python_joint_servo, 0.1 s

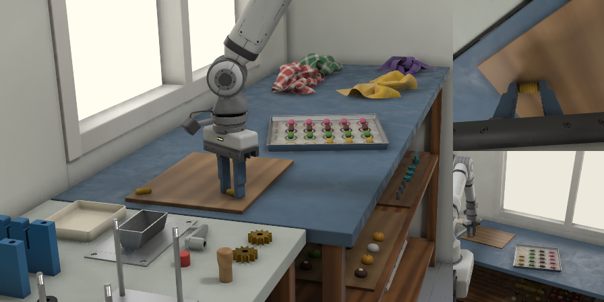R joints 6 50 98 0 32 -46, 614 -59 24, 0 0 -100, 64 -77 0, 31. Torso joints 543. Base. Camera 609 1238 490, 1 -96 -29, -100 0 -5
arm.servo_j([0.106, 0.872, 1.716, -0.003, 0.555, -0.796])
arm.gripper.move(0.031)
torso.move(0.543)
base.move(0.000, 0.000, 0.000)

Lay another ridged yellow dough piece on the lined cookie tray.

arm.servo_j([0.106, 0.863, 1.718, -0.003, 0.562, -0.796])
